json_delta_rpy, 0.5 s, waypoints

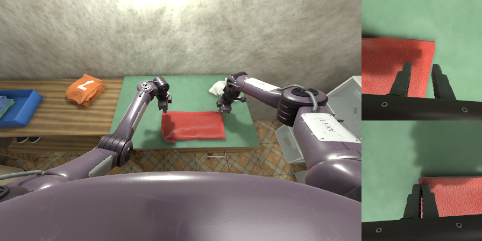R 603 -256 36, 9 0 -100, -100 -3 -9, 3. L 595 94 81, 8 0 -100, 100 2 8, 30. Base. Head 0 60. Camera 124 -1 759, 50 0 -87, 0 -100 0

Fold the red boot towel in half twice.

{"right": {"position": {"x": 0.3, "y": -0.2, "z": -0.9}, "rotation": {"roll": 0.0, "pitch": 0.1, "yaw": 0.0}, "grip": 0.04}, "left": {"position": {"x": 15.0, "y": 15.0, "z": -20.0}, "rotation": {"roll": -0.4, "pitch": 3.5, "yaw": 0.1}}, "base": {"forward": -0.1, "left": -0.6, "turn_left": 0.0}, "head": {"pan": 0.1, "tilt": 0.0}}
